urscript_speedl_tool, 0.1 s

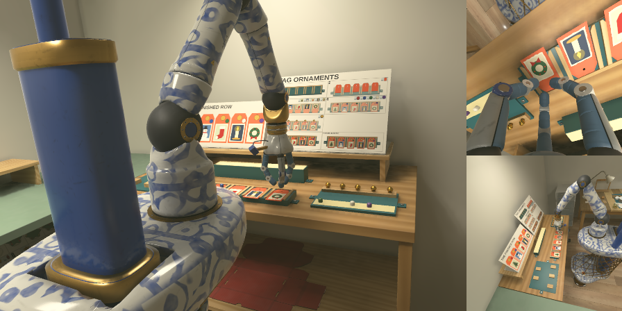R 112 338 990, 0 100 0, -5 0 100, 21, tips 0 -19 146, 16 9 147, -16 10 147. Base. Camera 1248, -2 24 97, 100 9 0

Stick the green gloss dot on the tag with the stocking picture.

speedl(in_tool([-0.202, -0.136, 0.015, 0.00, 0.00, 0.00]), a=5)
rq_move(218)
set_thumb([0.000, 0.000, 0.000])
set_index([0.000, 0.000, 0.000])
set_middle([0.000, 0.000, 0.000])
set_base([0.000, 0.000, 0.00])
